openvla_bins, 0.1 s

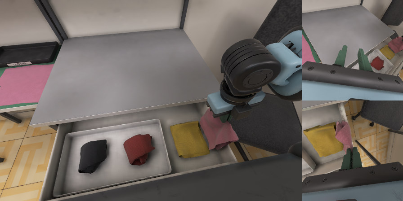R 232 54 389, 27 57 77, 95 -30 -11, 4. L -333 -43 250, 49 -29 82, 82 46 -33, 30. Base. Head -10 55. Camera 512, 0 -57 -82

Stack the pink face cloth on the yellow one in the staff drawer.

128 130 131 128 130 126 8 128 128 128 128 128 128 69 128 128 128 128 128
